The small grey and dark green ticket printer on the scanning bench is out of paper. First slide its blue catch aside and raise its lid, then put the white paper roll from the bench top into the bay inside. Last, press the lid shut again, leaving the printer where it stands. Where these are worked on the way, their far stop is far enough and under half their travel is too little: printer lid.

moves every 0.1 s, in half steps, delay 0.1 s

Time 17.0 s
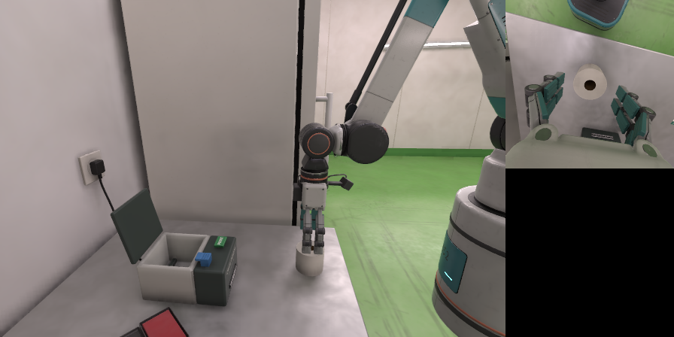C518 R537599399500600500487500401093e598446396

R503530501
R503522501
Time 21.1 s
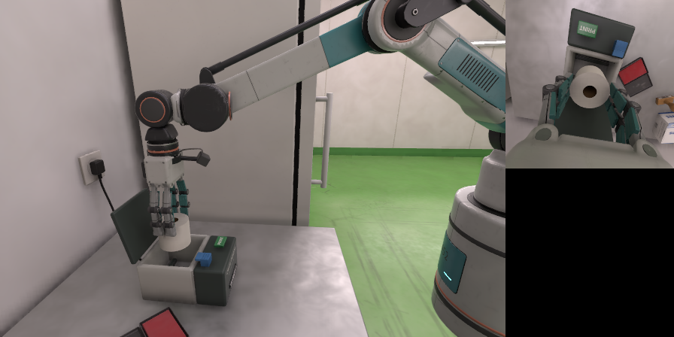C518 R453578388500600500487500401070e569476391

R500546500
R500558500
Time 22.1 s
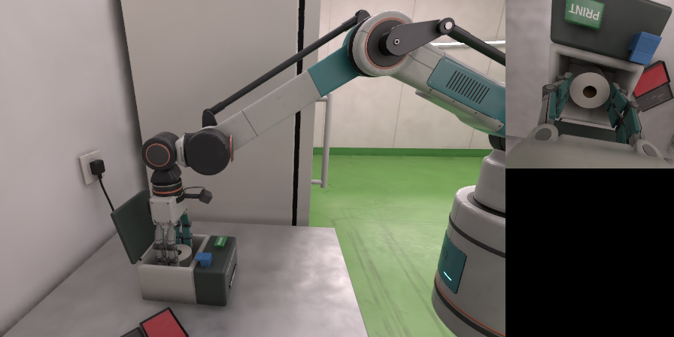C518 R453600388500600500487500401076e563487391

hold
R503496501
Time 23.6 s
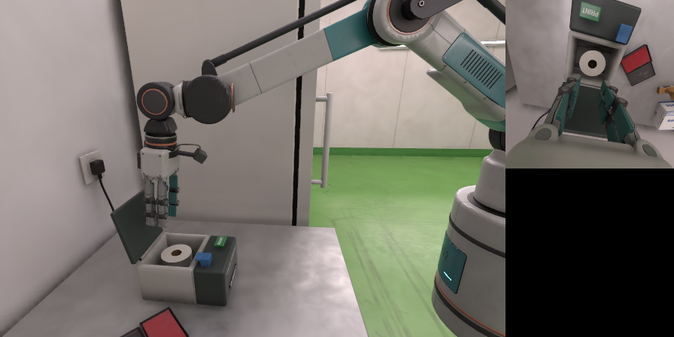C518 R447570388487599501487500401038e571472391

R427430511503500524500
R409460513503500519500
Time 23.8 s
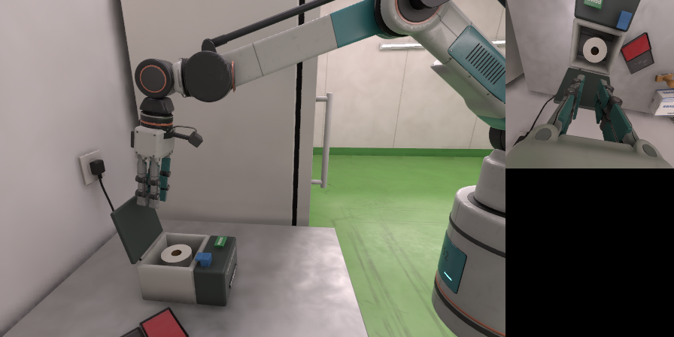C518 R442560389479598502487500401020e573470391

R407488514503500517500
R429512512501500513500
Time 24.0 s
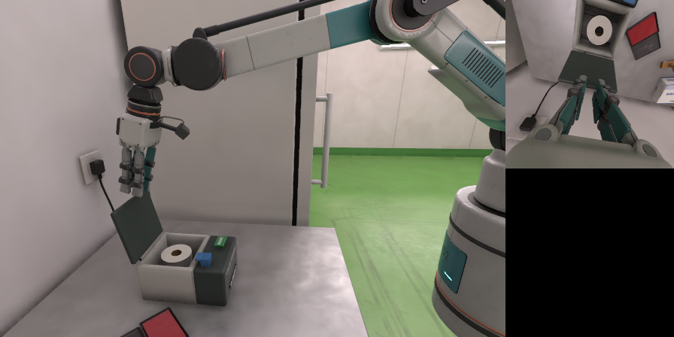C518 R432555390472596503487500401019e570475391

R462528507501500509500
R498530504
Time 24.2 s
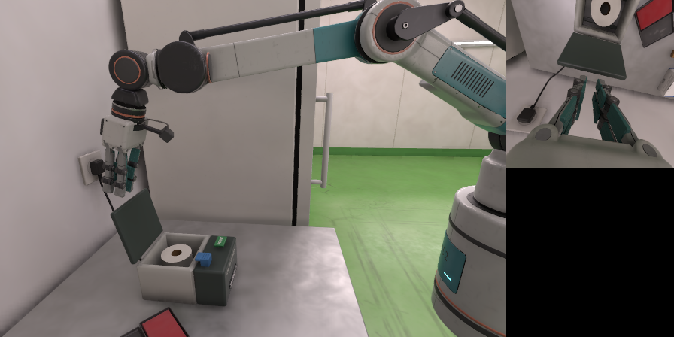C518 R423557391468595504487500401019e565483391

R525526498
R549510495499500498500
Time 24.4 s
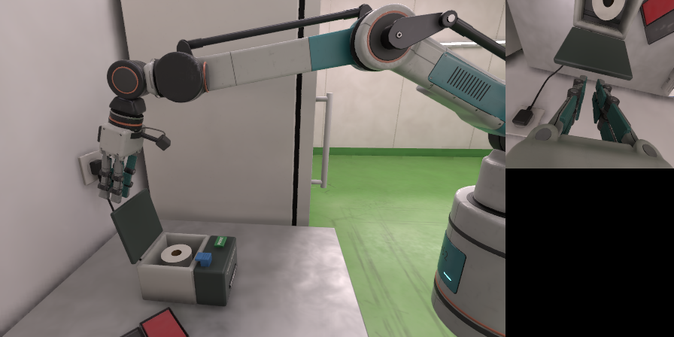C518 R422561392467594504487500401019e564484391

R567502493499500491500
R580512492498500485500
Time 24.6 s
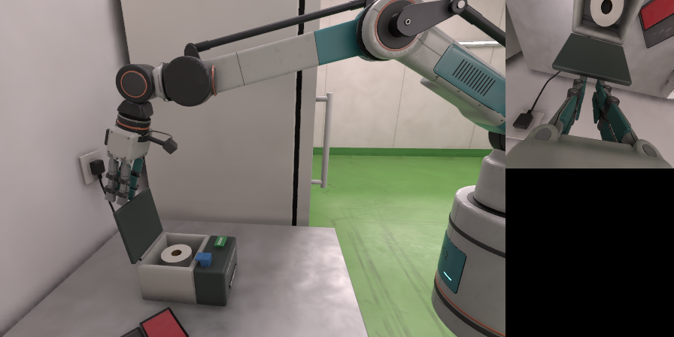C518 R427561391467594504487500401019e567478391

R586524490496498479500
R585536491497498476500
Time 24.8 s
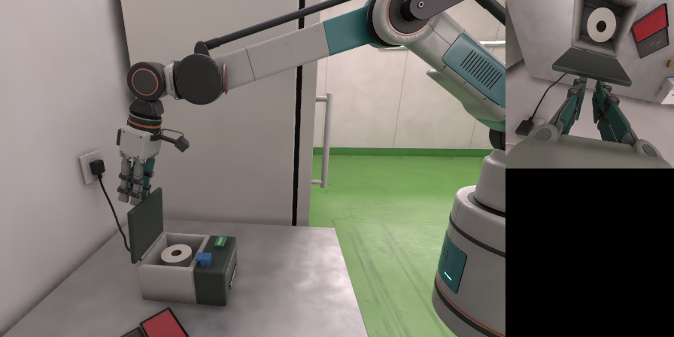C518 R435562390471596503487500401019e571473391

R580546492498500475500
R568556492498500475500
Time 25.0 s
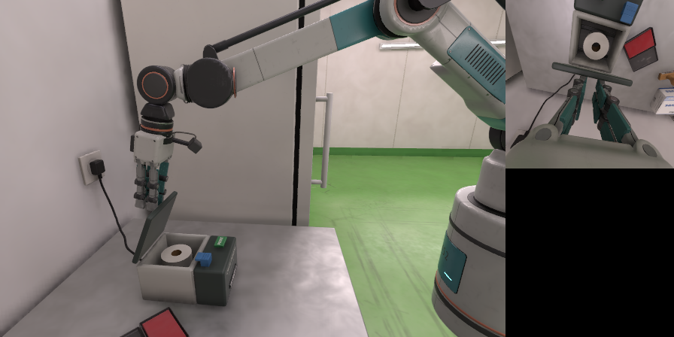C518 R444566389479598502488499401019e573470391

R555560494497500476500
R538558497497500481500
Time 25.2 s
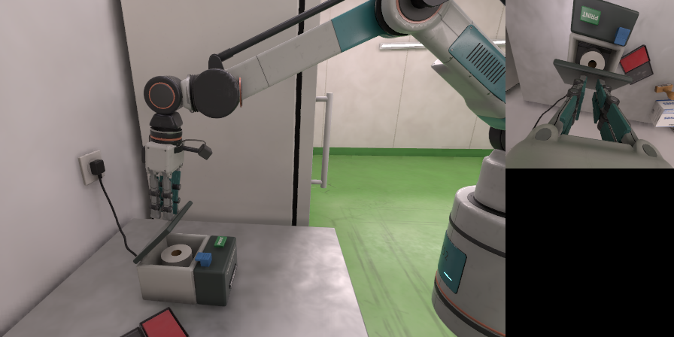C518 R451572388488599501488500401019e573470391

R527550497498500485500
R518542498499500491500
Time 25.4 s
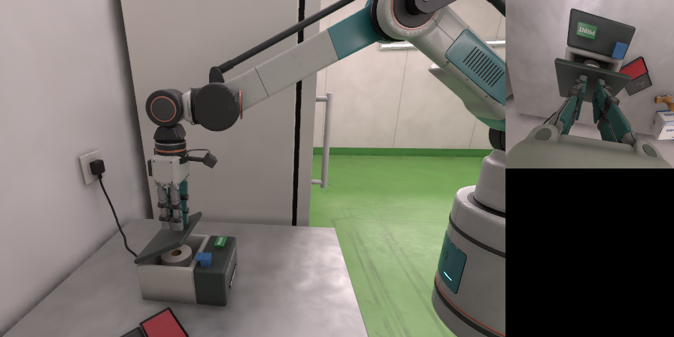C518 R456578388495600500488500401019e571472391

R513536499500500496500
R510526501
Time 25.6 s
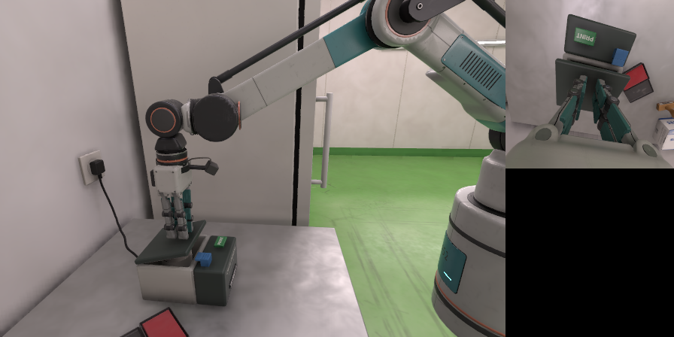C518 R458583387499600500488500401019e570475391

R507516500
R506510501
